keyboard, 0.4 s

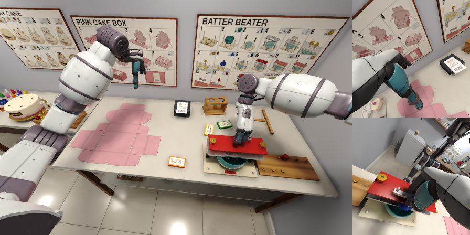R 304 557 390, -3 100 -3, -28 -4 -96, 13, tips 23 40 153, 33 71 154, 9 76 154. L -199 398 665, 0 100 0, -12 0 -99, 119, tips 21 13 152, 30 -130 154, 6 -130 154. Base. Camera 748, 0 73 68, 100 0 0

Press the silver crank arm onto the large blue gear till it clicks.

R> f2 x13 thumb -1 -22 8 index 1 10 4 middle 1 12 5
